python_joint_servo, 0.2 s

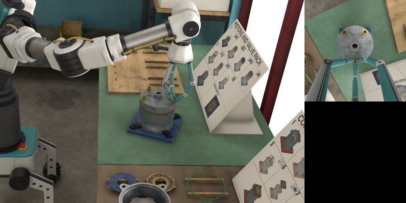R joints 134 58 -93 56 -89 113 142, 662 -493 128, 0 0 -100, 80 59 0, 8, tips 0 -11 198, 9 6 199, -9 5 199. Torso joints 125. Base. Camera 353 -1747 908, 16 83 -53, 99 -13 9
arm.servo_j([2.347, 1.007, -1.624, 0.978, -1.561, 1.965, 2.472])
arm.gripper.move(0.008)
arm.move_thumb(0.000, -0.011, 0.198)
arm.move_index(0.009, 0.006, 0.199)
arm.move_middle(-0.009, 0.005, 0.199)
torso.move(0.125)
base.move(0.000, 0.000, 0.000)

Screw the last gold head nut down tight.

arm.servo_j([2.344, 1.006, -1.617, 0.973, -1.566, 1.969, 2.485])
arm.gripper.move(0.000)
arm.move_thumb(0.000, -0.009, 0.198)
arm.move_index(0.005, 0.004, 0.198)
arm.move_middle(-0.006, 0.003, 0.198)
